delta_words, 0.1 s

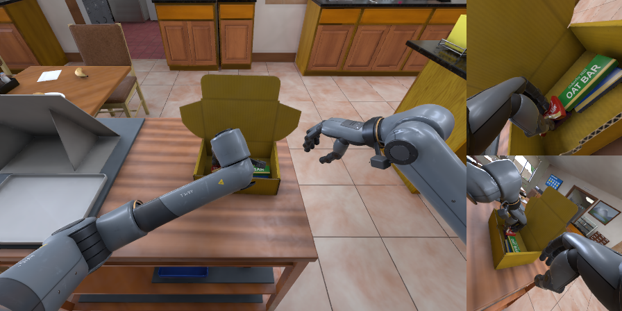R 221 389 400, -17 97 19, -62 -26 74, 29, tips 16 24 124, 26 70 124, 6 70 125, -15 70 121. L -33 505 462, -25 97 6, -6 5 -100, 19, tips 16 -23 124, 24 -58 125, 6 -58 126, -13 -50 121. Base. Head 0 45. Camera 1398, 0 71 71, 100 0 0

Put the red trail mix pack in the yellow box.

R right 0 close 1t500500500m500500500r500500500 L right 0 close 15t500496500i500500500m500499500r499496501 B500500500
